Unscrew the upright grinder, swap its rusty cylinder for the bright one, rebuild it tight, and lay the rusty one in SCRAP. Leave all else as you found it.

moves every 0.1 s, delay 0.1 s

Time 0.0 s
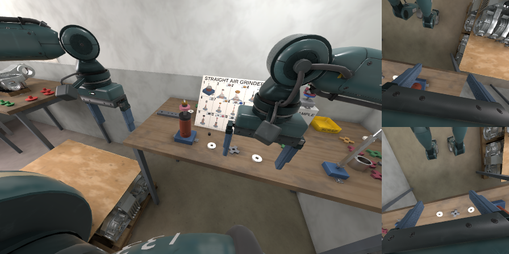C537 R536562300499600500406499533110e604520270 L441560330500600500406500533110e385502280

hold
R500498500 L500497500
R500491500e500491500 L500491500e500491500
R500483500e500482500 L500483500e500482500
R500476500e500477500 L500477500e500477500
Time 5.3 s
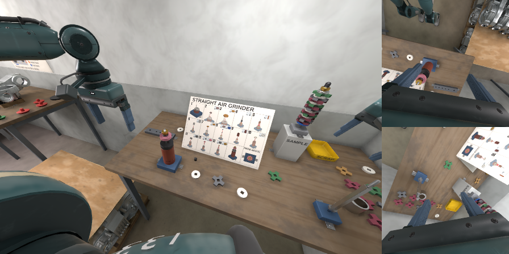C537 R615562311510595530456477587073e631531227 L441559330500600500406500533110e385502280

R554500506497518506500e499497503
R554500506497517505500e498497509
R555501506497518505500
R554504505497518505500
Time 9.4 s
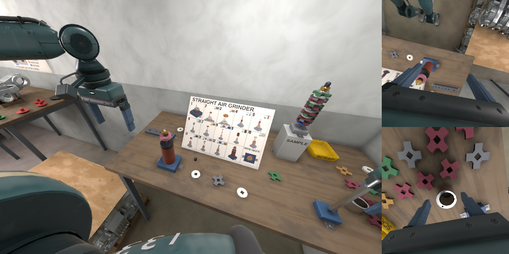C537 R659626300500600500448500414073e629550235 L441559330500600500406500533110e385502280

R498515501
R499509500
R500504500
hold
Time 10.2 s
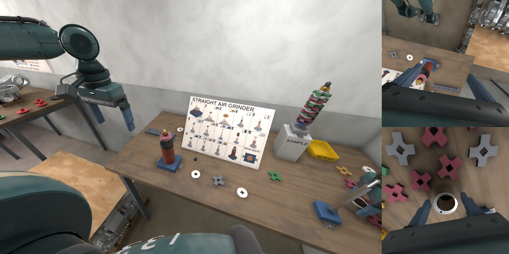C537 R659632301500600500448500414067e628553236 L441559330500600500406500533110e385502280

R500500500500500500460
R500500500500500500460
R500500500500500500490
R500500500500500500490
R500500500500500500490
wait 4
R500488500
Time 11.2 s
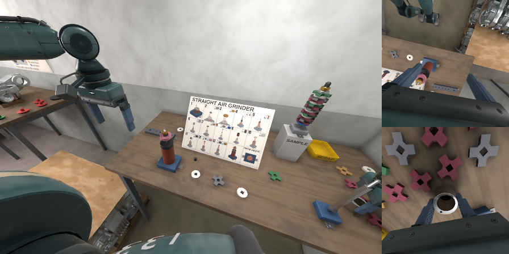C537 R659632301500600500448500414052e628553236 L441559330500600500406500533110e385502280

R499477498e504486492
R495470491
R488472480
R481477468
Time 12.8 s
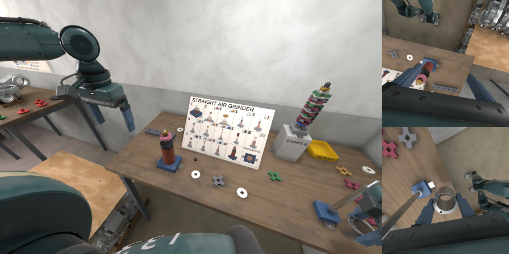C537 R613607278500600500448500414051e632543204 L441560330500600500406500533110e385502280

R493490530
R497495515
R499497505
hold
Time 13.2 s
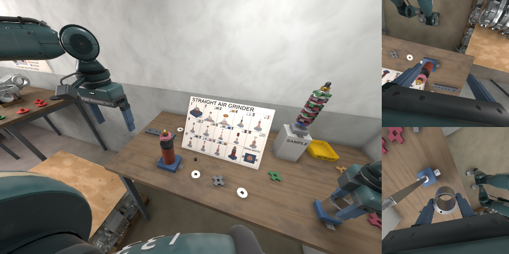C537 R610604289500600500448499414051e632542218 L441559330500600500406500533110e385502280

hold
hold
B500502500
B500507500
B499512500
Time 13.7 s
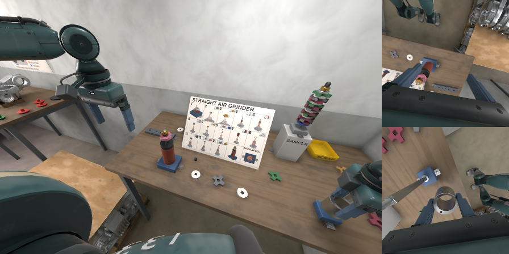C537 R610604289500600500448500414051e632542218 L441559330500600500406500533110e385502280

B499516500
B499520500
B500524500
B500527501
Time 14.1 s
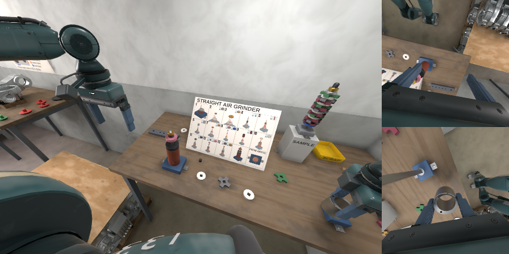C537 R610604289500600500448500414051e633542217 L441559330500600500406500533110e386502279

B499531501
B499534500
B499535500
B499536500
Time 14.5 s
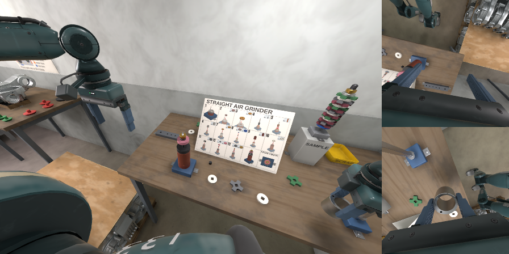C537 R610604289500600500448500414051e634542217 L441559330500600500406500533110e387502279

B499537500
B499537500
B499537501
B499536501
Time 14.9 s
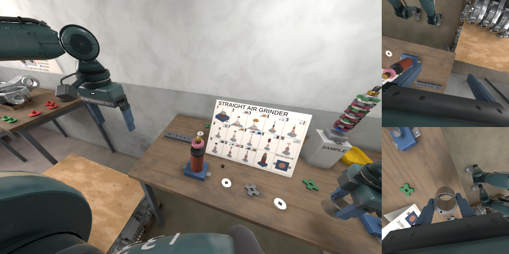C537 R610604289500600500448500414051e634542217 L441559330500600500406500533110e387502279

B499535501
B499533500
B499530500
B499526500
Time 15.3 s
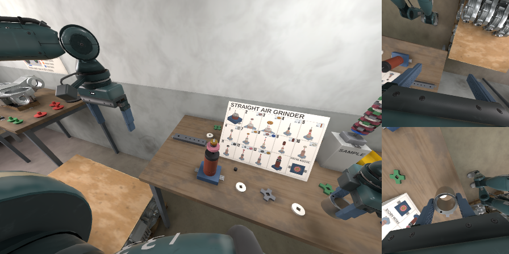C537 R610604289500600500448500414051e634542217 L441559330500600500406500533110e387502279

B499523500
B500519500
B500516500
B500511500
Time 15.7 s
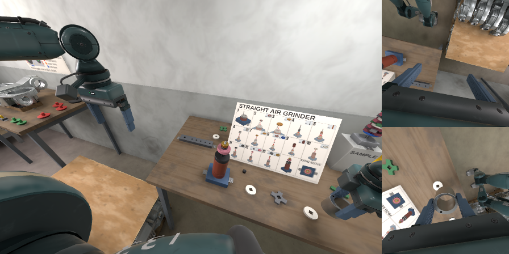C537 R610604289500600500448500414051e633542217 L441559330500600500406500533110e386502279

B500506500
hold
hold
hold
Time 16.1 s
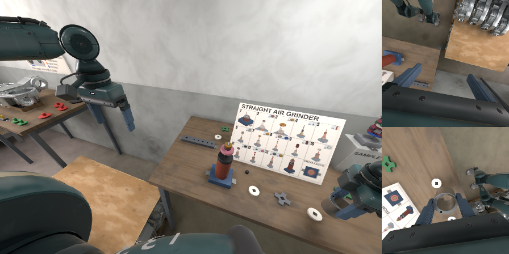C537 R610604289500600500448500414051e632542218 L441559330500600500406500533110e385502280

hold
hold
L500500501
L500501504502502500500
L500502510506504499500
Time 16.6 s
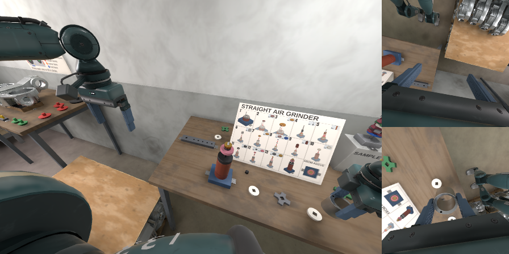C537 R610604289500600500448500414051e632542218 L441559331500600500406500533110e385502280

L500504515509506499500
L501504521512508499500e498503499
L502504526515511499500e498503499
L503502531518513500500e496506499
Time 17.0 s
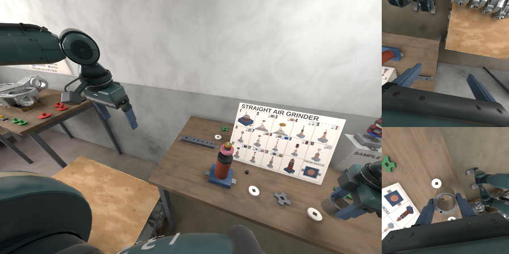C537 R610604289500600500448500414051e632542218 L441561338503599515410496543110e384504280

L505500534520516500500e495509500
L507497537523520501500e494510500
L510492538526522502500e494511499
L514487537528524504500e494512500
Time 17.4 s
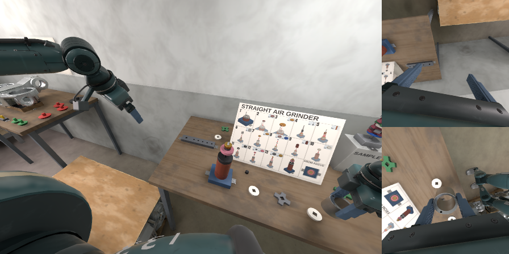C537 R610604289500600500448500414051e632542218 L444561353510590543424479561110e383507280

L518483535531527506500e493514500
L521478532533530507500e492516499
L523473530536531508500e492520499
L523471526538531510500e492525501
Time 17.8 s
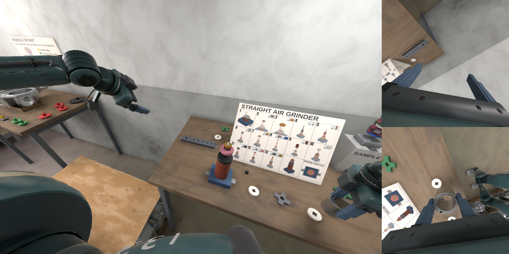C537 R610604289500600500448500414051e632542218 L452553368528563572456442568110e380512280

L522471520540531512500e491528501
L520472513541529514500e492531502
L518477506542527515500
L515483500542525515500
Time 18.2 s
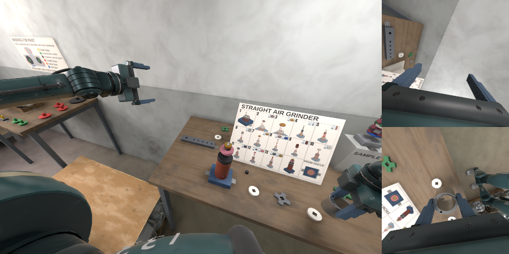C537 R610604289500600500448500414051e632542218 L462541376556524580495405532110e377523280

L515490493542523516500
L517499486543522517500
L518508480542521517500
L519515475540520516500
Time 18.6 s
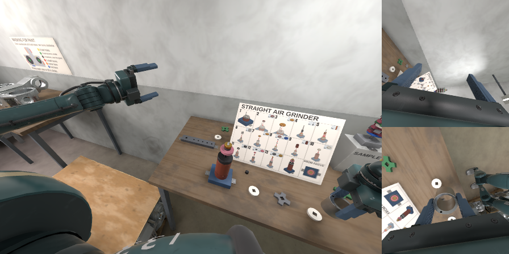C537 R610604289500600500448500414051e632542218 L469538372579494561519408467110e375539282

L519523470538519516500
L518527468535519514500
L516532467532518513500
L515533468530518511500
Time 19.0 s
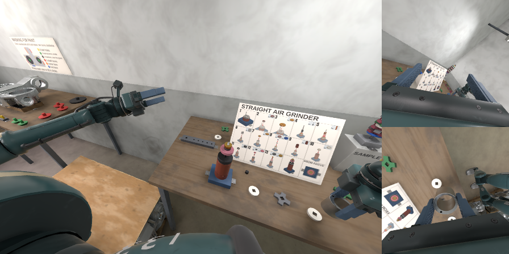C537 R610604289500600500448500414051e632542218 L477548359595487530518445418110e377553283

L513533469526517510500
L511532472523516508500
L508529475519514506500
L506525479516512505500
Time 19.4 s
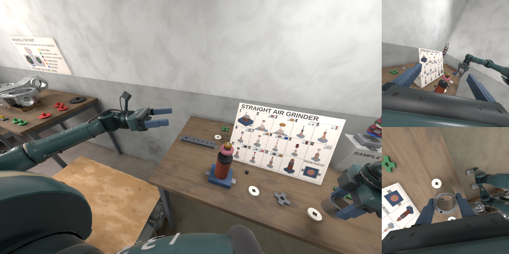C537 R610604289500600500448500414051e632542218 L482562346600493502501482402110e381563285

L504521482512510504500
L503515487509507503500
L502509492505504502500
L500504497502502501500
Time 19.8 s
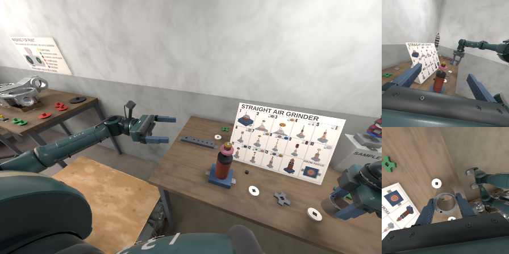C537 R610604289500600500448500414051e632542218 L484570339599499489489499401110e383568286

hold
hold
R498500500500499500500 L502501499500500500460
R490505502500492500500 L513507499500502500460
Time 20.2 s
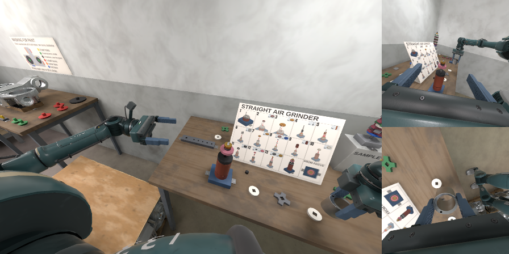C537 R610604289500600500448500414051e632542218 L484571339599500488488500401109e383568286

R480512505500484500500 L525515499500504500460
R470518507500481500500 L534522499500506500460
R463522508500481500500 L540526499500507500460
R459524509500481500500 L543528498500507500460
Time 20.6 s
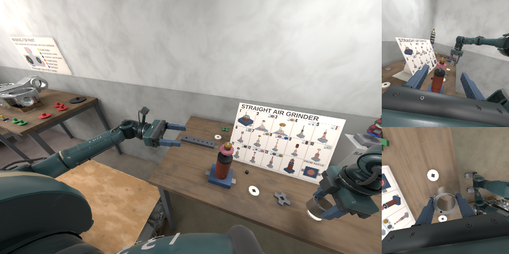C537 R600610291500600500469500405051e632544223 L495578338598500480480500402073e390576291

R460523509500481500500 L543528498500507500464
R463522508500480500500 L543527498500507500500
R469522506500480500500 L542527498500507501500
R481518504500481501500e493507517 L537524498500506501500
